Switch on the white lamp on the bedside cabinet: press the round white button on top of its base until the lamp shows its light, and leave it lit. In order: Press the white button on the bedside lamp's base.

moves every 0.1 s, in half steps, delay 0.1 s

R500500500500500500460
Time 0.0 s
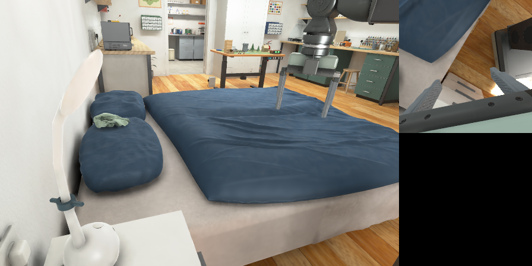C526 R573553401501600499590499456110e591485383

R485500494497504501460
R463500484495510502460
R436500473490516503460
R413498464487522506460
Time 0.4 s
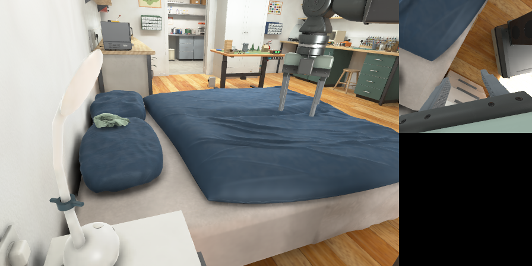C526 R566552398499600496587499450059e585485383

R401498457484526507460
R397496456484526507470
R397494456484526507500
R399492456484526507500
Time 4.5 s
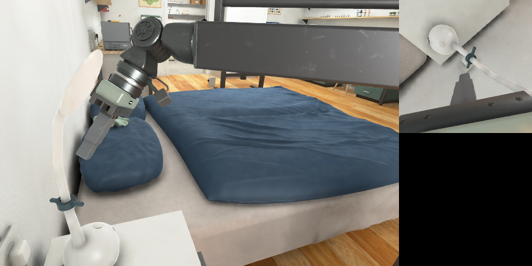C526 R445564346451580465502461408000e501511361

R500552500e500546500
R500552500e500546500
R500552500e500546500
R500554500e499546497
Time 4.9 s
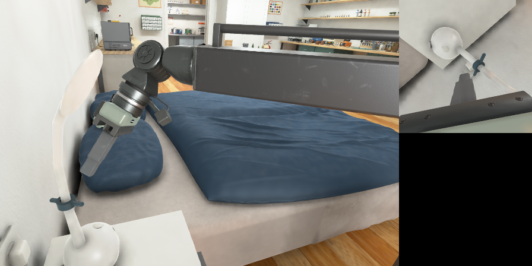C526 R445574346451580465502461408000e501521361

R500552500e500546500
R500552500e500544500
R500552500e500546500
R500550500e500544500
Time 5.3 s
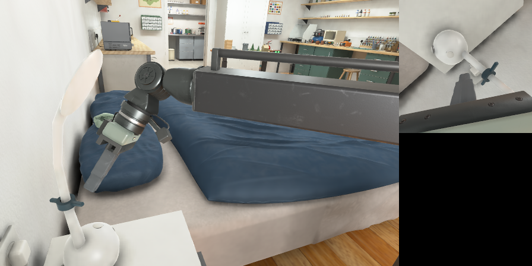C526 R445584346451580465502461408000e501531361

R500552500e501544498
R502552501e498544499
R500552500e501546498
R500544500e504546501
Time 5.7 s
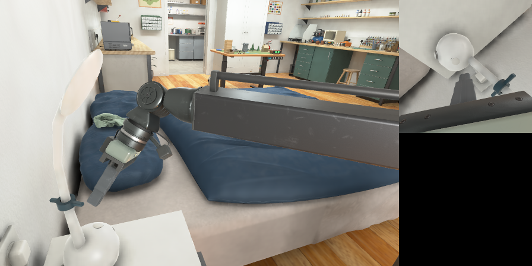C526 R445594346451580465502461408000e501541361

R500536500e506542502
R500524500e504528501
R500510500
hold
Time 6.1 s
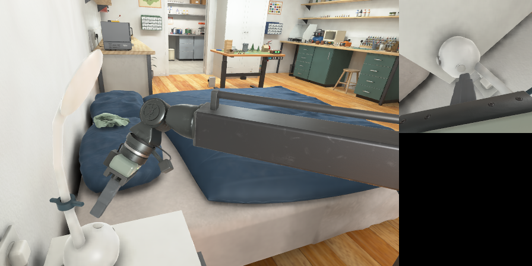C526 R445600346450579464503460408000e502548361

hold
hold
R501502498
R503506497503500497500
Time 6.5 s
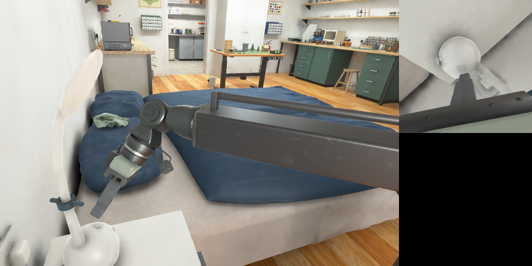C526 R445600346450579464502460408000e502548361

R505512498507500494500
R505516498508500490500
R504520500509500488500
R503518499506500490500
